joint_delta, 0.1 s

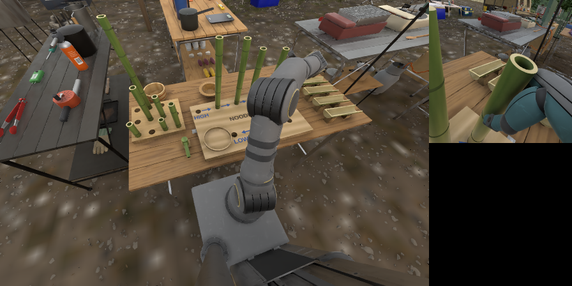R joints 10 27 -48 88 49 28 8, 487 -398 175, 53 7 -85, 21 -98 5, 21, tips 13 22 104, 17 56 105, 4 55 105. Torso joints 356. Base. Head -17 59. Camera 5 138 593, 50 -15 -86, -29 -96 0

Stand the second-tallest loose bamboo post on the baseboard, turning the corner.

R490521484477478521528485t501515496i500489497m500496498 B500500500 E501500
